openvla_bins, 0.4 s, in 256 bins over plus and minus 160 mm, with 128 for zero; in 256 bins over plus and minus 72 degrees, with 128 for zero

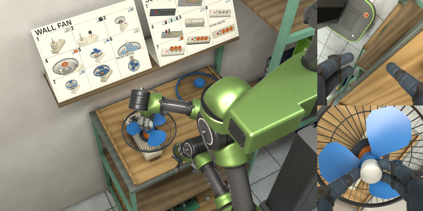R -41 76 1611, 0 65 76, -42 69 -58, 25, tips 0 -21 145, 12 20 147, -12 21 146. L 121 246 1560, 20 54 82, -85 -32 42, 51, tips 0 35 146, 12 -34 147, -12 -34 146. Base. Camera 2354, -1 -64 -77

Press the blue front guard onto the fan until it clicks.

127 128 128 128 97 91 66 128 121 128 128 135 128 128 135 128 128 128 128 128 128 128 104 128 128 128 128 128 128 128 128 128 128 128 128
